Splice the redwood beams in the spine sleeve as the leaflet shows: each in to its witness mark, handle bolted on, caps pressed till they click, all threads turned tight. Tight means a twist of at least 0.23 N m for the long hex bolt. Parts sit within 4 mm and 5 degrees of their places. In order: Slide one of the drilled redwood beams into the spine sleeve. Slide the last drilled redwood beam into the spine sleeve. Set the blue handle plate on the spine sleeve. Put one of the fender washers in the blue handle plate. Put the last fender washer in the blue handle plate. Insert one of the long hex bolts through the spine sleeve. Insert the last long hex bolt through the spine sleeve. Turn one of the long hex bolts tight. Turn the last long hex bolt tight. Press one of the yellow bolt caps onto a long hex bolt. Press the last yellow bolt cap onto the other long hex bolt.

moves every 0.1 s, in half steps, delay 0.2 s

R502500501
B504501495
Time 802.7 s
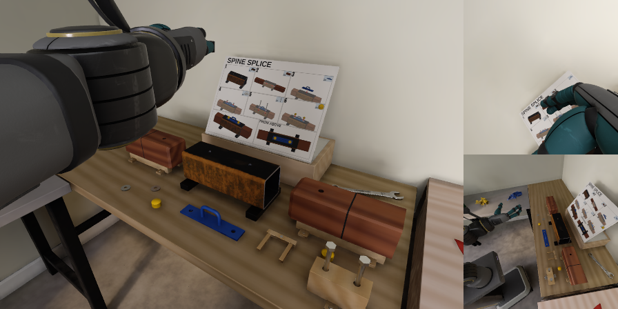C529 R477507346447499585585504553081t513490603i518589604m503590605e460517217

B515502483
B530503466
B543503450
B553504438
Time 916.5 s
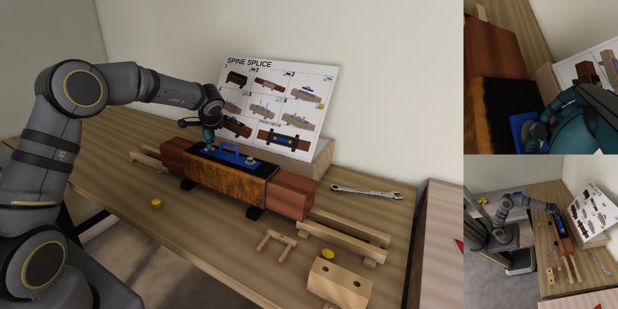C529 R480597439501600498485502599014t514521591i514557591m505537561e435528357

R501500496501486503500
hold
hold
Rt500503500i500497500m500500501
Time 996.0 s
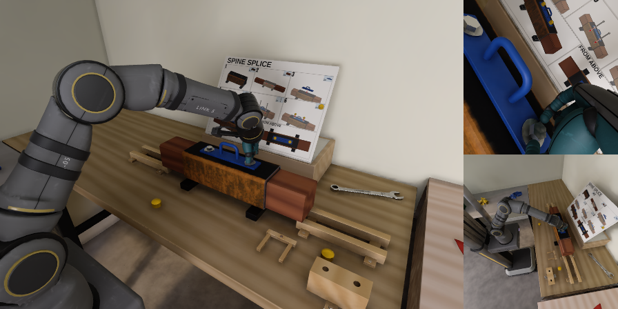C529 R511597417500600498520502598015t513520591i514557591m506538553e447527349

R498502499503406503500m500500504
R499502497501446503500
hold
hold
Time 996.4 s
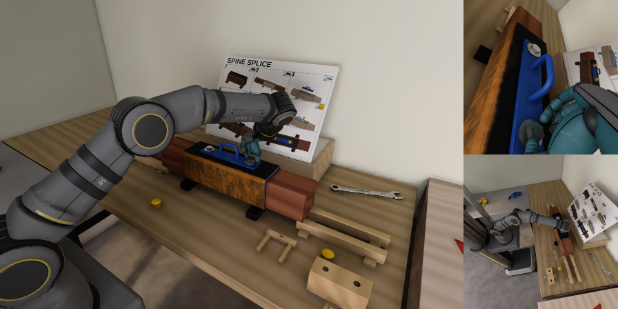C529 R511597418500600500449500586014t514521591i514557591m506536561e463543353

hold
hold
R500500500500502500500t501505499i501495500
R500502500500504500500
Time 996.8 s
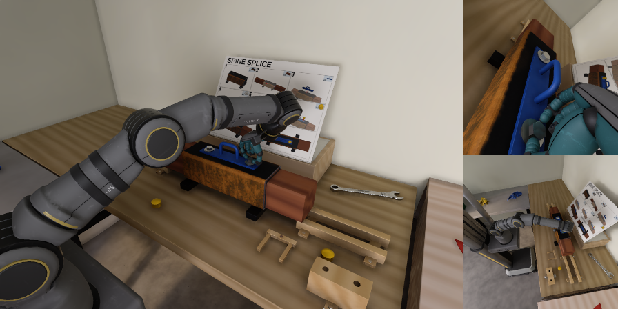C529 R511597418500600500441500581013t514521591i514557591m506536562e466547353

R500502500500508500500
R500502500500512500500t500499500i499500500
R500500500500522500500t500501499i500499499m500500499
R501500498500538500500t500504498i500496498m500500498e466452494
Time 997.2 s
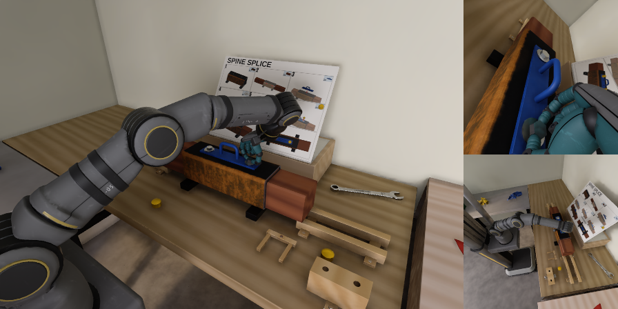C529 R511598418500600500443500582008t515524590i515553591m506536562e465546353

R501498498500562500500t501507497i501494497m500500497
R501498498500594500500
R501496498500618500500t501507498i501494498m500500497
R501494498498634499500
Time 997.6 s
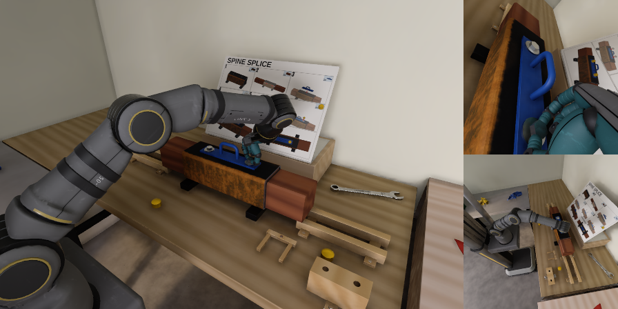C529 R512598418499600500464500593006t514525589i515551590m506536560e461540352

R500492500498642499500m500500497
R500492500499644497500t502508497
R499492502501644498500m500500497e384490549
R499494502501644496500e377524578
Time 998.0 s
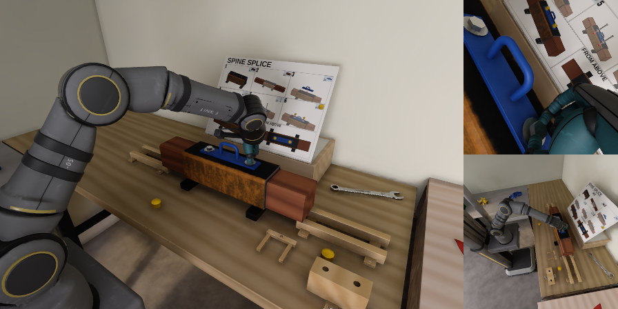C529 R512598417499600498535502594006t514525590i515550591m506536557e447527350

R497494501501642496500
R497496501500638494500t502507497m500501498
R497496501501622492500
R497498501498584493500
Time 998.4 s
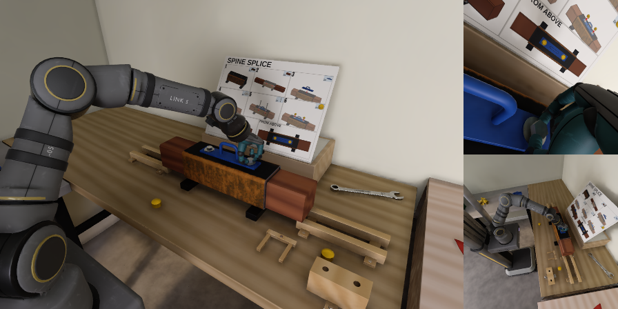C529 R512598416497600499591503542005t514526590i515550591m506536554e430528360

R499498504500546494500
R499498502499518497500
hold
hold
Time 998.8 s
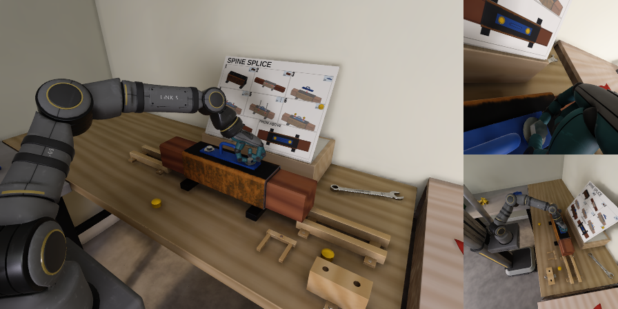C529 R511598416500600500600500498006t514526590i515551591m506537553e421540371

Rt502506498m500501500
R500496504500488500500t501503499i501498499
R500492504500472500500t500499500i500501500m500499500
R500490504500438500500m500499500e517450459
R502490505499400502500t500498500i500501500e549422426
